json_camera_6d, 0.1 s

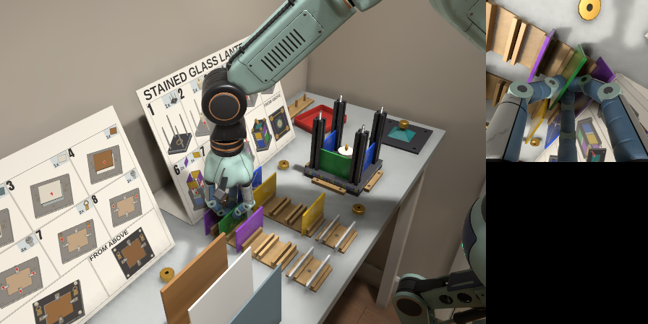R -22 96 820, 4 81 59, -79 -33 51, 0, tips 0 -10 146, 6 4 145, -5 4 146. Base. Camera 1396, -3 -81 -58
{"arm": {"position": [-0.022, 0.096, 0.820], "rotation": [-0.608, 0.482, -0.630, -0.793, -0.334, 0.510], "gripper": 0.000, "thumb": [0.000, -0.010, 0.146], "index": [0.006, 0.004, 0.145], "middle": [-0.005, 0.004, 0.146]}, "base": [0.000, 0.000, 0.000]}

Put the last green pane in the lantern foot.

{"arm": {"position": [-0.022, 0.089, 0.815], "rotation": [-0.609, 0.482, -0.630, -0.793, -0.334, 0.510], "gripper": 0.000, "thumb": [0.000, 0.003, 0.139], "index": [-0.008, -0.005, 0.135], "middle": [0.009, -0.006, 0.135]}, "base": [0.000, 0.000, 0.000]}
